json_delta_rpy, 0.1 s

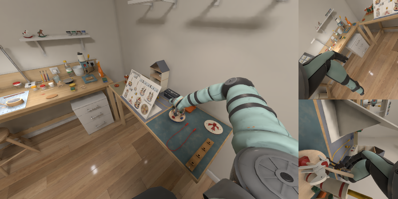R 568 -484 111, 19 -63 -75, 96 28 2, 16, tips 13 25 104, 17 53 105, 3 54 106. L 421 415 324, 0 0 -100, -100 0 0, 81, tips 13 10 103, 18 -89 104, 3 -90 105. Base. Camera 97 -35 652, 71 -33 -63, -40 -91 2

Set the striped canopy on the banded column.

{"right": {"position": {"x": 1.4, "y": -1.2, "z": 13.1}, "rotation": {"roll": 0.2, "pitch": -0.1, "yaw": -0.5}, "grip": 0.30, "thumb": {"thumb_x": 0.0, "thumb_y": -4.5, "thumb_z": 0.0}, "index": {"index_x": 0.0, "index_y": 4.5, "index_z": 0.0}, "middle": {"middle_x": 0.0, "middle_y": 4.5, "middle_z": -0.5}}}
